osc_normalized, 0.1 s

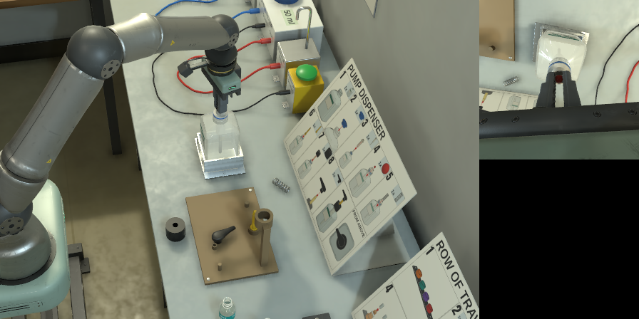R 537 267 185, 0 0 -100, -27 96 0, 10. Base. Camera 261 -1044 1529, 16 64 -75, 98 -21 3

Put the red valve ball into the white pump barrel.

[0.000, 0.000, 0.000, 0.000, 0.000, 0.000, 0.49, 0.000, 0.000, 0.000]
